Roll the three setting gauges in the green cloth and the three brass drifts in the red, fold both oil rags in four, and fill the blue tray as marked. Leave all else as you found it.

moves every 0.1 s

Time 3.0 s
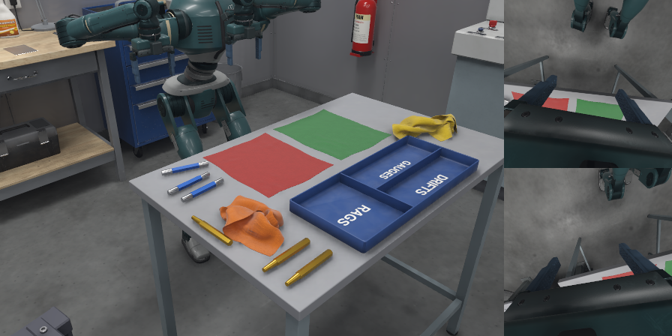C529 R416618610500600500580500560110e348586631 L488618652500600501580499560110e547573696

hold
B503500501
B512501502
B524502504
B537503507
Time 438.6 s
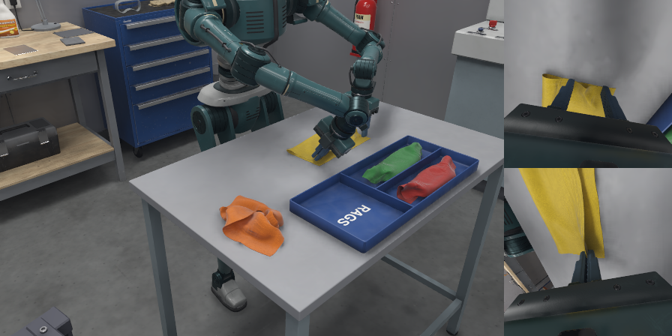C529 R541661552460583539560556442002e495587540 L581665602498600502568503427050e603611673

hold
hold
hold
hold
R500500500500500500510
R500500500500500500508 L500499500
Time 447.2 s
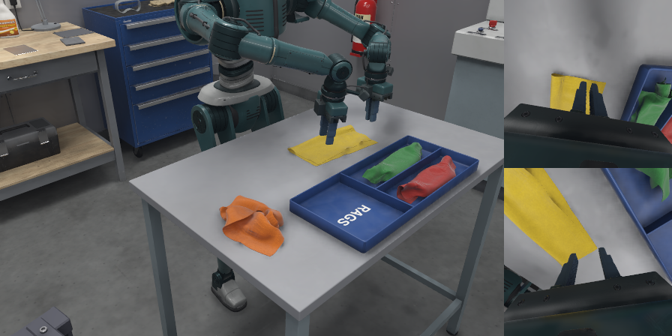C529 R548645551494599509522510403040e482568531 L590651598500600500554500416008e606603670

R504501516497516499504 L508489511500510500500
R504501516497516499500 L508489511500511500500
R504501516497516499504 L509490511500511500504
R504501517497516499500 L509490512500511500500
R504501517497516499505 L509490513500510500500
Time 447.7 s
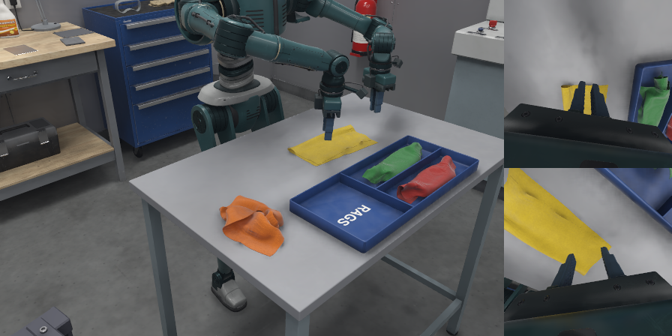C529 R550646560498600504493504400051e485567532 L595646604500600500537500407012e609599676

R505501516498516499500 L508490512500510500500
R504501515498516499504 L508491511500511500504
R504501514498516500500 L507491511500512499500
R504502512498516500503 L506491511500513500503
R504502512499515500500 L506491510500514500500
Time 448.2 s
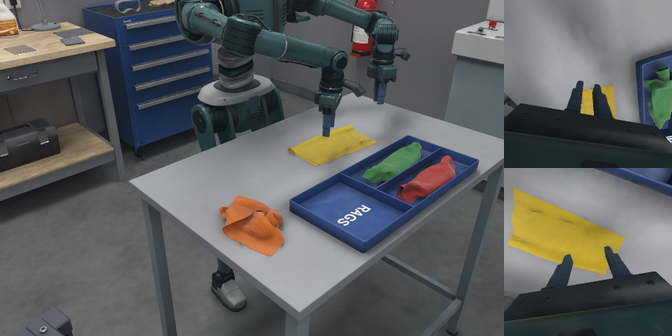C529 R552647567500600501465501406060e490567534 L598641610500600500516500401019e611595683

R503503512499515500504 L506491509500515500500
R503503511500515500500e509500504 L506491509500516500500
R503504511500515500503e509501504 L506492510501516500505
R504505511500515500500e509501504 L505492510501516500500
R504505511500515500503 L505492510500516499500
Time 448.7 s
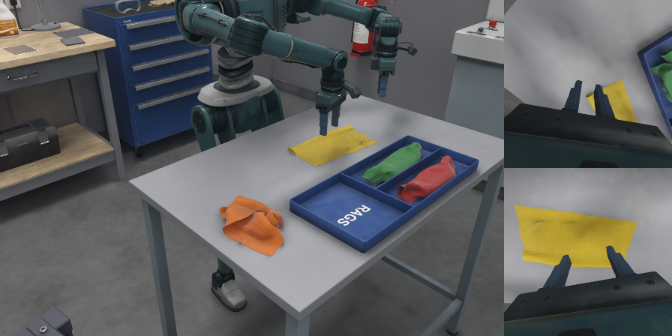C529 R554649573500600500441500419070e494568536 L601636615500600500487500401024e612592688

R504505510500515500500 L505492510500516499500
R504506510500515500503 L505492510500516500504
R503506509500514500500 L504493509500515500500
R503506508501513501500 L504494508500514500500
R502505507501510500500 L503495506500511500500
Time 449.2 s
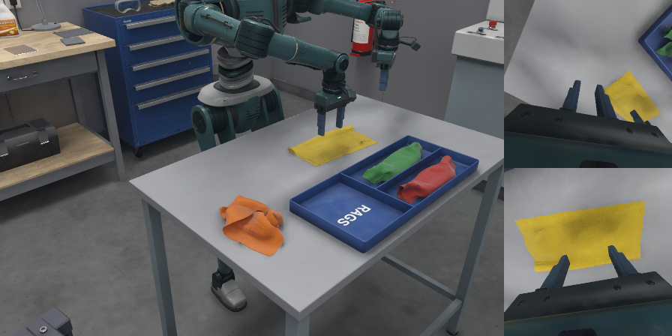C529 R556652577500600501423500437073e497570539 L603633620501600500461500408028e612588693

R502504505500508500500 L502496505500509500500
R501502503499505500500 L501497504500506500500
R501501502500503500503 L501498502500504500500
R501501501500502500500
L500500500
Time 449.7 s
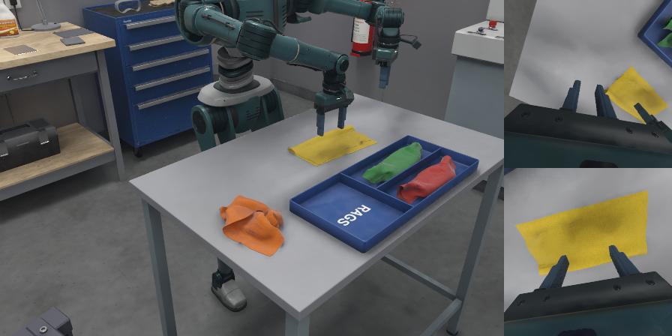C529 R556653579500600500418500443076e499571540 L604632621500600500454500411028e612587695

hold
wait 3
R500501500
R500503500
R501506500
R502509499
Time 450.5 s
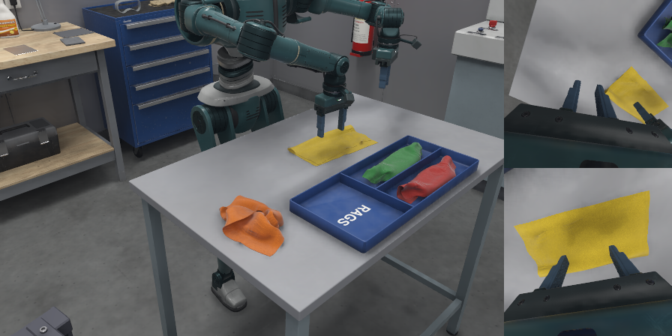C529 R557654579500600500418500442076e499572540 L604632621500600500454500411028e612587695

R503512499
R503514499500499500500
R503513499
R503512500
R503509500
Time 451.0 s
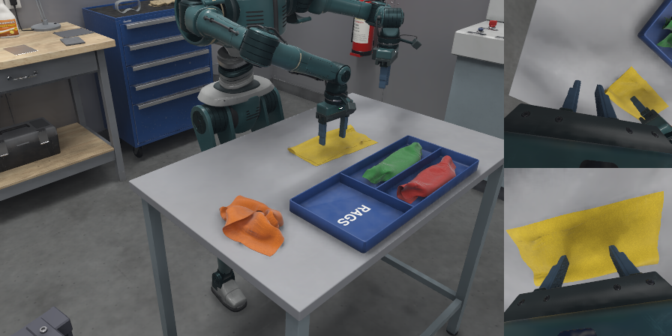C529 R558661578500600500419500442076e501576542 L604632621500600500454500411028e612587695

R502507500
R501505499
R500504499
R500502500
hold
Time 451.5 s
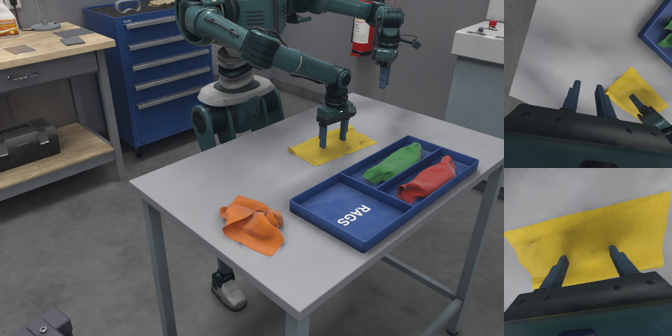C529 R558663578500600500419500442076e501577542 L604632621500600500454500411028e612587695

hold
R500501500
R500503500
R501504500
R501504500
R500504500
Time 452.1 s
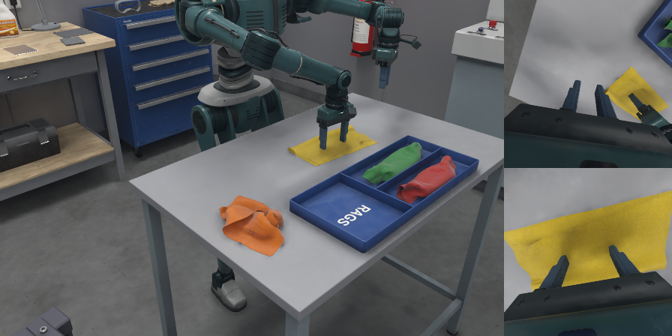C529 R559664578500600500419500442076e501578543 L604632621500600500454500411028e612587695

R500504500
R500505500501501500497
R499505500501501500509
R499504500501500500490
hold
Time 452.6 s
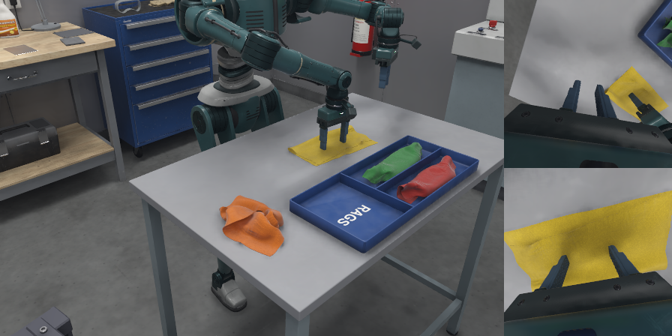C529 R559665578500600500418500442074e502579543 L603632621500600500454500411028e612587695

hold
R500503501501500499509
hold
hold
L500500500
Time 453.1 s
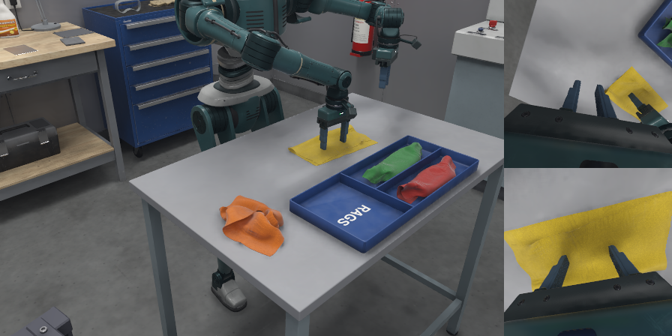C529 R559665578500600500419500442075e502579543 L603632621500600500454500411028e612587695

hold
hold
R499504499500500500500
R499504499500500501500
hold
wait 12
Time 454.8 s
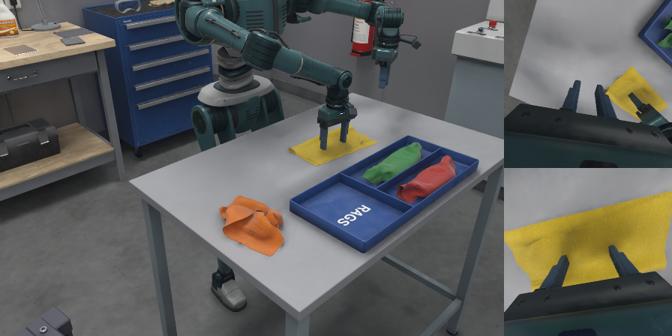C529 R559665578499600500419499442075e502579543 L603632621500600500454500411028e612587695

R499504500500500501500
R499504500500500501492
hold
hold
hold
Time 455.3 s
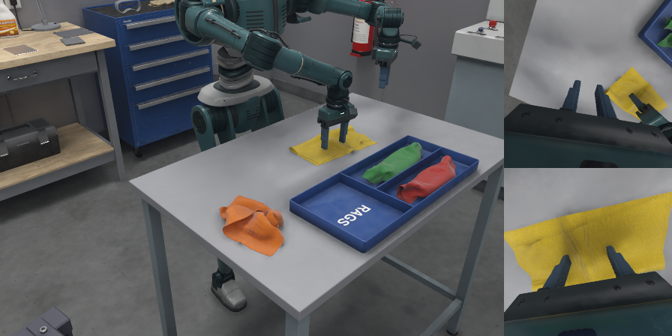C529 R559665578499600500419499442067e502579543 L603632621500600500454500411028e612587695

R498504499500500500492
hold
hold
R499504500
hold
hold
hold
hold
hold
R499503500
hold
R499504500
hold
hold
hold
hold
hold
R499503500
hold
R499504500
hold
hold
hold
hold
hold
R499503500
hold
R499504500
hold
hold
hold
hold
hold
R499503500
hold
R499504500
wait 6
R499503500
hold
R499504500
hold
hold
hold
hold
hold
R499503500500501501492
hold
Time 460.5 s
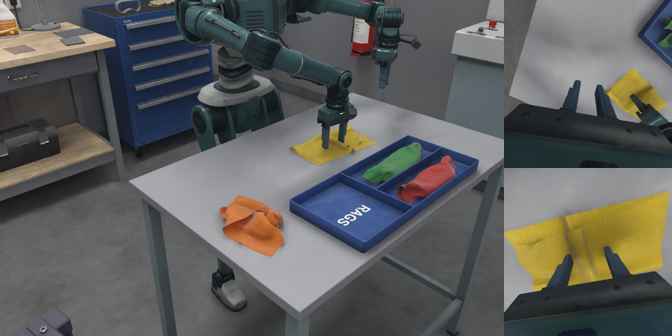C529 R559665578499600499418499442054e502579543 L603632621500600500454500411028e612587695

R499504500
R499504500500500500497
R499504500500500500491
hold
hold
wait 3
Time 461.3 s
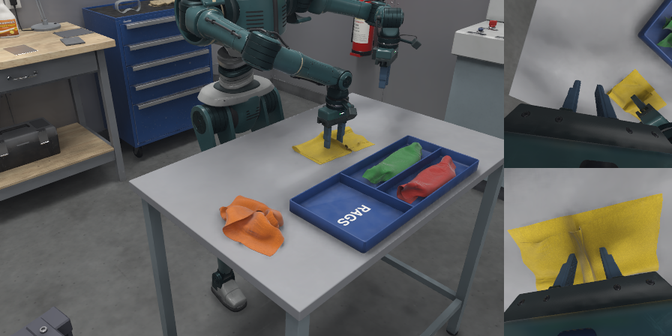C529 R559665578499600499418499442043e502579543 L603632621500600500454500411028e612587695

R498503500500500501490
hold
R499503500
hold
R499503500500500500491
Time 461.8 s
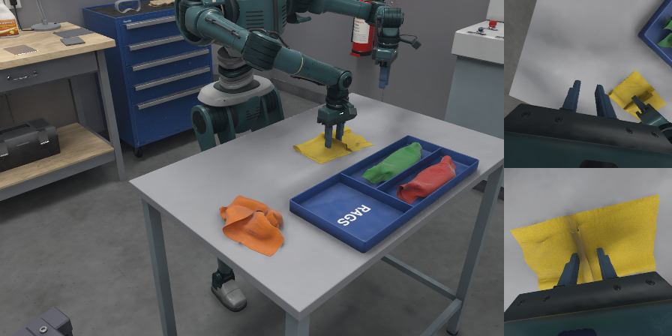C529 R559665578499600499418499442030e502579543 L603632621500600500454500411028e612587695

hold
R499504500
hold
R499503500500500501492
hold
hold
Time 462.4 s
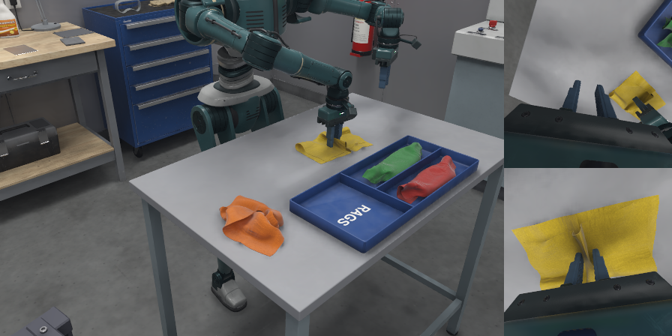C529 R559665578499600499418499442018e502579543 L604632621500600500454500411028e612587695

hold
R499504499500500500491
R499504499500500500491
R498504499500500501495
R498504499500500501495
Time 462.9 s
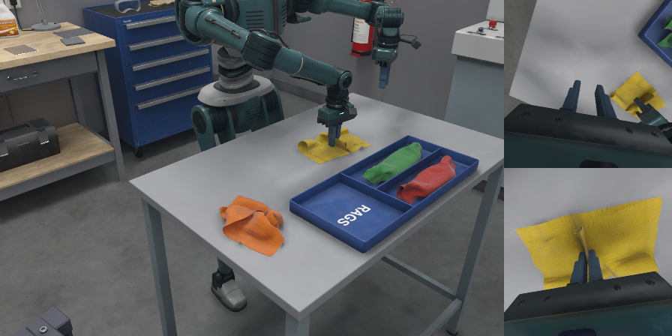C529 R559665578499600499418499442004e502579543 L603632621500600500454500411028e612587695

R498503500
hold
hold
R498504500
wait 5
R498503500
hold
hold
R499504500
hold
hold
hold
R498503500
hold
hold
hold
R499504500
hold
hold
hold
R499503500
hold
hold
hold
hold
R499504500
hold
hold
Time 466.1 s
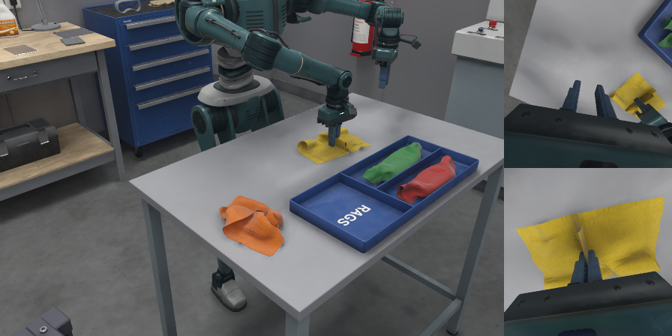C529 R559665578499600499418499442004e502579543 L603632621500600500454500411028e612587695

R499503500
hold
hold
hold
hold
R499504500
hold
hold
R499503500
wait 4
R499504500
hold
hold
R499503500
hold
hold
R499503500500500501497
hold
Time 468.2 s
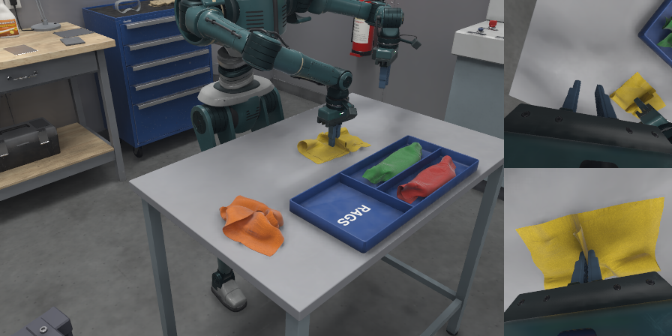C529 R559665578499600499418498442003e502579543 L603632621500600500454500411028e612587695

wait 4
R499501500
R499499500501499500500
R499497500
R499494500
R500492500
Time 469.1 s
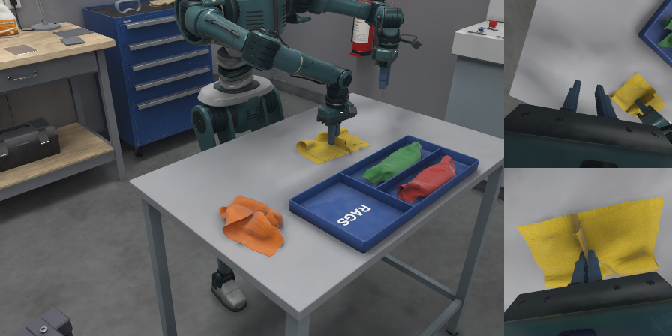C529 R558663578499600500419499442003e502578543 L603632621500600500454500411028e612587695

R500491499500500499500
R500492499
R500493500
R500493501
R500494500
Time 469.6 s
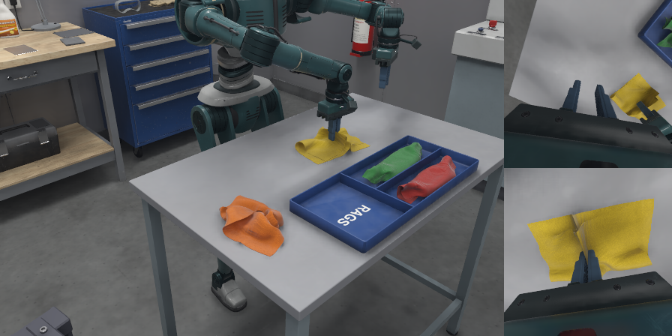C529 R558659578500600500419500442003e501576542 L604632621500600500454500411028e612587695

R500496500
R500497500
hold
hold
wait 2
R500498500
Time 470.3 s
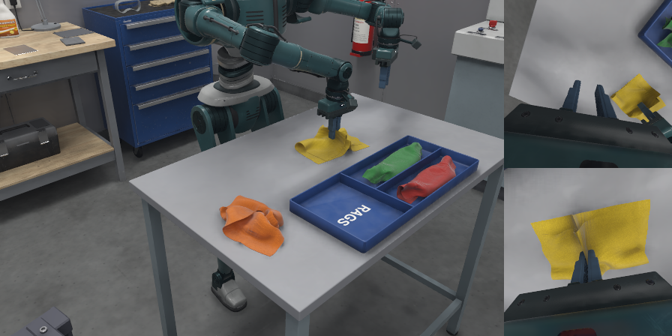C529 R558658578500600500419500442003e501575541 L604632621500600500454500411028e612587695

R500496500
R500491500501499499500
R500488500
R500485499500499500500
R500483499500498500500
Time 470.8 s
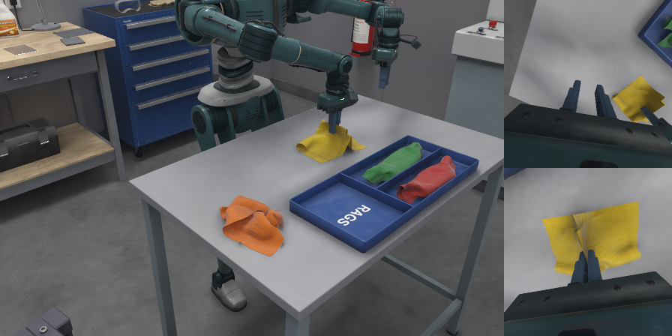C529 R558652578500600500420500440003e500572540 L603632621500600500454500411028e612587695

R501482499500498500500
R500483499500498500500
R500483499500498500500
R500483499500498500500
R500483499500498500500
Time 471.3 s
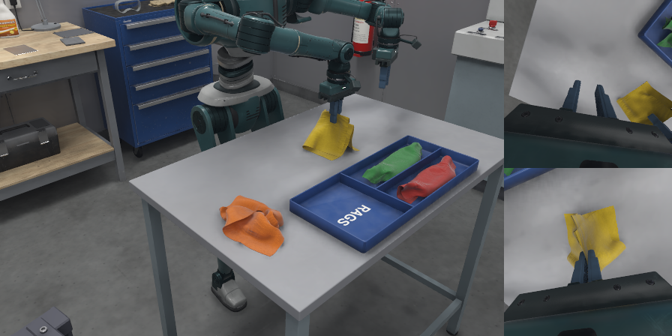C529 R559643578500600501422501437003e498567539 L604632621500600500454500411028e612587695

R500484499500497500500
R500485498500494500500
R500484497500492500500
R499484495500490500500
R498485494500490500500
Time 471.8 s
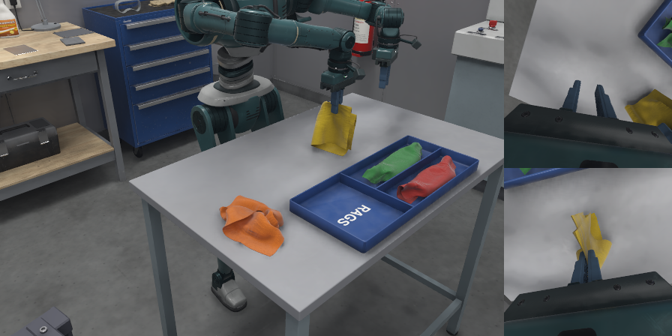C529 R558635576500600501431501428003e497563538 L604632621500600500454500411028e612587695

R497485492500490500500
R497485491500490500500
R497486490500490500500
R496486490500490500500
R496486489500491500500
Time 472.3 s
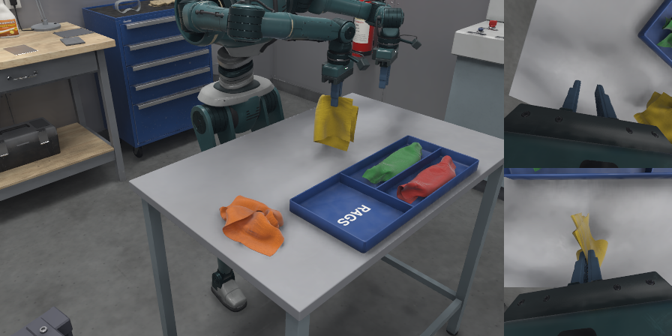C529 R557627571500600501445501417003e493560536 L604632621500600500454500411028e612587695

R496488490500492500500
R497491491500493500500
R498493493500495500500
R499495495500496500500
R499497497
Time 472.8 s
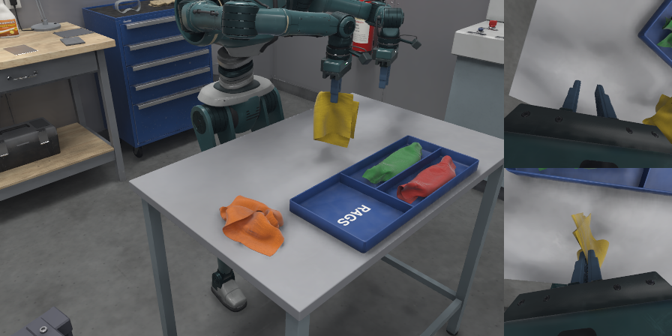C529 R555623568500600501453501412003e489558535 L604632621500600500454500411028e612587695

hold
hold
hold
hold
hold
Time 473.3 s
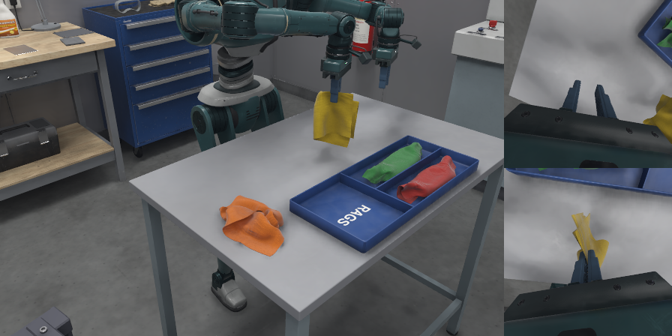C529 R555623567500600501453501412003e489558535 L604632621500600500454500411028e612587695

hold
hold
hold
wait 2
R500498499500499500500 L500499500499501500500
R500496499500497500500 L500498499498503501500
